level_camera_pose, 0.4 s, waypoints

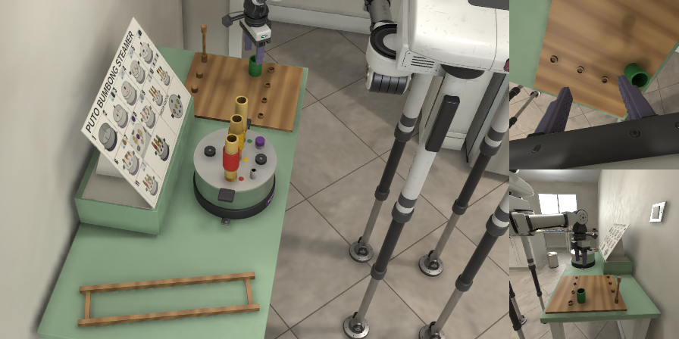R 61 1298 1513, 0 100 -1, -45 1 89, 61. Base. Camera 1481, 4 77 63, 100 -5 0
R515824628500600499455501589061 B500500500

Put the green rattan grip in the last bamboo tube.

R518843654500600500455501589061
